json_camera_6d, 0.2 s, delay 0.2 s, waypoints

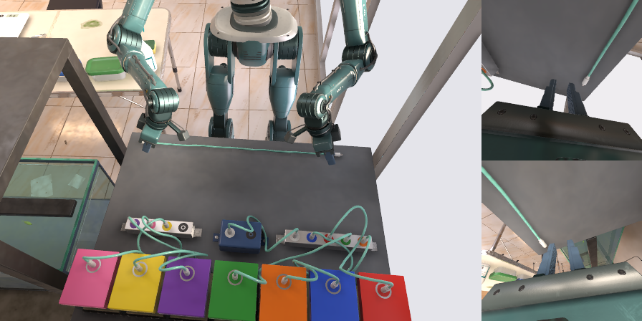R -280 -48 983, -41 50 77, -17 78 -60, 22. L 265 -11 955, 42 61 68, 12 -77 62, 22. Base. Camera 881, -1 -53 -85
{"right": {"position": [-0.280, -0.048, 0.983], "rotation": [0.896, 0.378, 0.233, -0.174, 0.782, -0.599], "gripper": 0.022}, "left": {"position": [0.265, -0.011, 0.955], "rotation": [-0.901, 0.180, 0.395, 0.119, -0.773, 0.623], "gripper": 0.022}, "base": [0.000, 0.000, 0.000]}

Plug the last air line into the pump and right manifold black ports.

{"right": {"position": [-0.285, -0.071, 1.020], "rotation": [0.853, 0.362, 0.375, -0.106, 0.825, -0.554], "gripper": 0.022}, "left": {"position": [0.278, -0.035, 0.993], "rotation": [-0.832, 0.157, 0.532, 0.207, -0.802, 0.561], "gripper": 0.022}, "base": [0.000, 0.000, 0.000]}
